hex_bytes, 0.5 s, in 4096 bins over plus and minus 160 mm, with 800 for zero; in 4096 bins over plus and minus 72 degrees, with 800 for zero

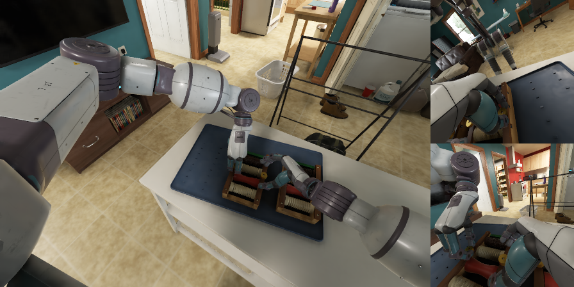R 190 616 375, -63 74 24, 26 -9 96, 82, tips 25 7 154, 33 110 155, 10 110 154. L 75 615 421, 2 100 0, 9 0 100, 14, tips 21 -42 153, 33 -76 155, 8 -76 154. Camera 1473, 0 76 65, 100 0 0

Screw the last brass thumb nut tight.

7FE7FF7FE8008008004F48008008008008008008008008007E07E8806808804DEBFF3800800800800800800800800800
